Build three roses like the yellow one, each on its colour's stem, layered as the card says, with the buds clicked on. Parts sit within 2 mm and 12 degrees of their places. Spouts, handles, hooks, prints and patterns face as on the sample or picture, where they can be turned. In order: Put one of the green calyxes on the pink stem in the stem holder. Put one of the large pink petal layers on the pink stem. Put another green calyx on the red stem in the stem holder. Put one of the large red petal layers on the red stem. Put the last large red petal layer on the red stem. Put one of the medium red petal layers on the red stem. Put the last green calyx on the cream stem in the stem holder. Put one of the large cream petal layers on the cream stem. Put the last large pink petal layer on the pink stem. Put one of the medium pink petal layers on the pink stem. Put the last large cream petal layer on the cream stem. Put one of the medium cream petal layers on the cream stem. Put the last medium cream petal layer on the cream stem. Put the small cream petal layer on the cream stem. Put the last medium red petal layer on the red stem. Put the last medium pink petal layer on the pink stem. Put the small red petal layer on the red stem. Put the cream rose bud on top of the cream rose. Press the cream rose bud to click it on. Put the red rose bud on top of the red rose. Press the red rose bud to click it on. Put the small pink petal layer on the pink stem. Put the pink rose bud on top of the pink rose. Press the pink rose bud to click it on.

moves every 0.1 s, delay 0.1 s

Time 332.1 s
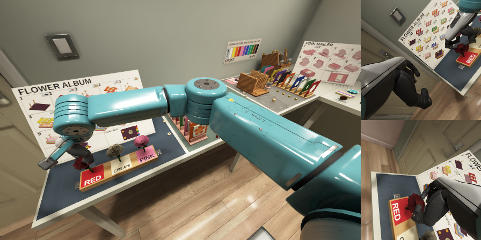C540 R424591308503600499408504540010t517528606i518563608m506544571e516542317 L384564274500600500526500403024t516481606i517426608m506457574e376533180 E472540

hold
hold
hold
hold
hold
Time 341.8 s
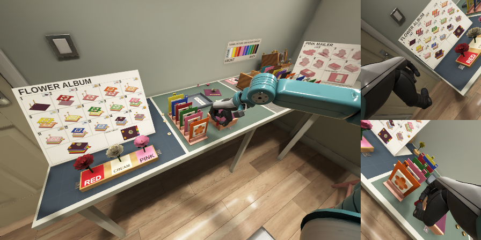C540 R541588352500600500442500581001t518534606i519556608m506544565e618542296 L384564274500600500526500403024t516481606i517426608m506457574e376533181 E472540

R471461483500494500500e486493519
R462471479500493500500e481491523
R456479476500492500500e476489526
R453487475499492500500e472491528
R452493475499492500500
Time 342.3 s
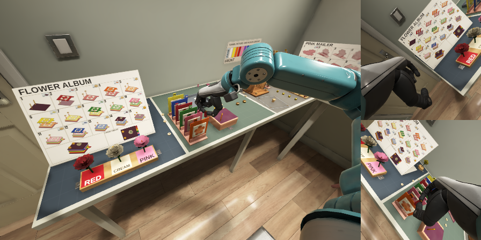C540 R522571342501600501433500574001t518534606i519556608m506544565e610538306 L384565274500600500526500403024t516481606i517426608m506457574e376533181 E472540

R450496477500491501500
R450499477500491501500
R450500477500491500500
R449501478500491500500
R448502480500491501500e451494518
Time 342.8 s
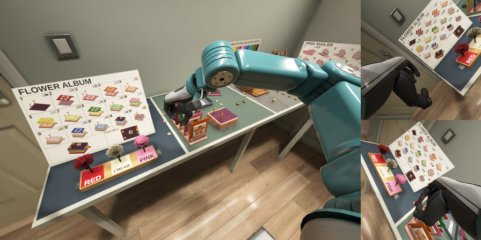C540 R496570329501600500422501562001t518534606i519556608m506544565e589535320 L384564274500600500526500403024t516481606i517426608m506457574e376533181 E472540

R448503481500491501500e451493514
R449504481500491500500
R449505482500491500500
R448506483500491501500
R448506484500492501500
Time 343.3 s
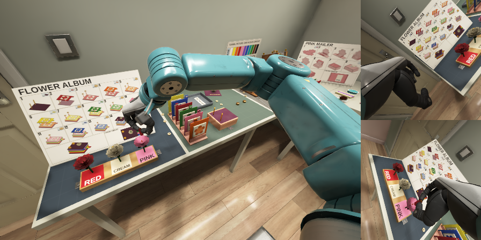C540 R468572319501600500413501549001t518534606i519556608m506544565e562532328 L384565274500600500526500403024t516481606i517426608m506457574e376533181 E472540

R448507485500492501500e450501496
R447508486500491501500
R448511487500491501500
R449516488500492501500
R454518490500493501500
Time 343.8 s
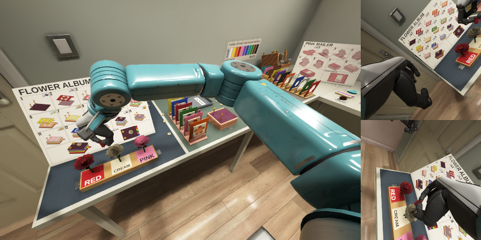C540 R438578311501600500406501533001t518534606i519556608m506544565e531536324 L384565274500600500526500403024t516481606i517426608m506457574e376533181 E472540

R462517492500494501500
R471515495501495501500
R480512497501496501500e484504492
R489509499
R496504500
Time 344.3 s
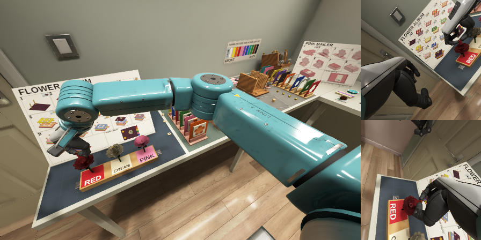C540 R424585308500600500403500525001t518534606i519556608m506544565e518539318 L384565274500600500526500403024t516481606i517426608m506457574e376533181 E472540

hold
hold
hold
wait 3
R500504500501500501500
R501508500502500502500
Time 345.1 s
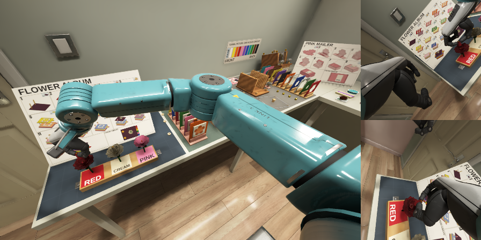C540 R423585308500600500403500525001t518534606i519556608m506544565e518540318 L384564274500600500526500403024t516481606i517426608m506457574e376533181 E472540

R501509499502500503500
R501508499502500503500
R500506501
R499505502
R499504501
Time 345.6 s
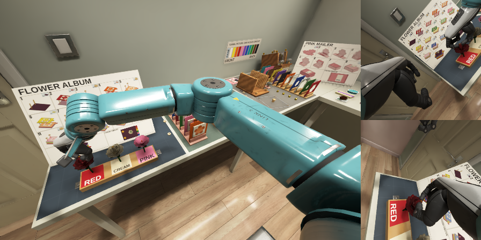C540 R423589308496600503403495525001t518534606i519556608m506544565e520542319 L384564274500600500526500403024t516481606i517426608m506457574e376533180 E472540

R500504500
R500503500
hold
R500500500
hold
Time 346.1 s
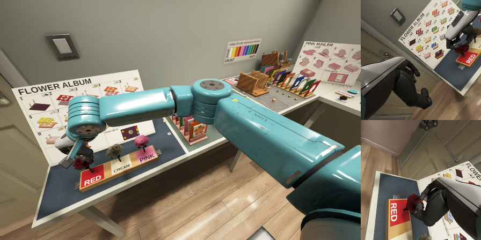C540 R423591308496600503403495525001t518534606i519556608m506544565e520543319 L384564274500600500526500403024t516481606i517426608m506457574e376533181 E472540

hold
hold
Rt500502500i500497498m500501499
Rt500501500i500499499m500501500
Rt500499500i500501500m500499500
Rm500499501
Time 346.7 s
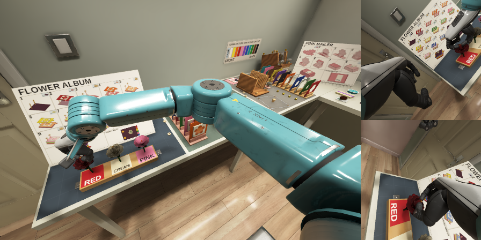C540 R423591308496600503403495525001t518534607i519556608m506544565e520543319 L384564274500600500526500403024t516481606i517426608m506457574e376533181 E472540

Rt500498500i500502500
Rt500497501i500503500
Rt500494501i499507500m500500501
Rt500496500m500500505
Rt500499499m500500506
